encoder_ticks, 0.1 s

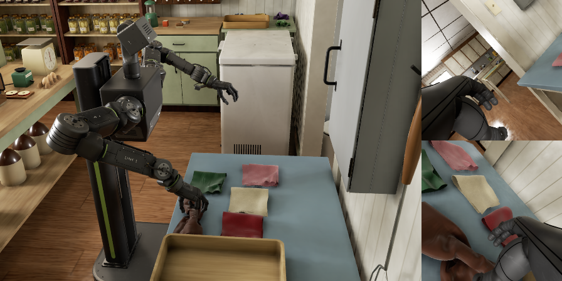R joints 40 114 -71 136 56 -23 38, 335 -381 823, 1 0 -100, 98 20 1, 52, tips 13 8 104, 20 73 105, 5 72 105, -8 34 56, -18 32 50. L joints 67 111 -84 141 29 -14 59, 406 319 927, 47 -16 -87, -82 28 -50, 34, tips 12 -16 104, 20 -62 106, 5 -63 105, -8 -34 55, -18 -33 50. Torso joints 617. Base. Camera 561 -1469 1675, -13 87 -47, 99 13 -3
2502,3346,1238,3601,2683,1784,2476,52,13,8,104,20,73,105,5,72,105,-8,34,56,-18,32,50,2816,3316,1097,3655,2374,1893,2721,34,12,-16,104,20,-62,106,5,-63,105,-8,-34,55,-18,-33,50,617,0,0,2048

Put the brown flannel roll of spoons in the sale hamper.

2509,3319,1200,3582,2632,1795,2495,46,13,14,104,20,70,105,5,69,105,-8,34,55,-18,33,50,2816,3316,1097,3655,2373,1892,2721,34,12,-16,104,20,-63,105,5,-63,105,-8,-34,55,-17,-32,50,617,0,0,2048
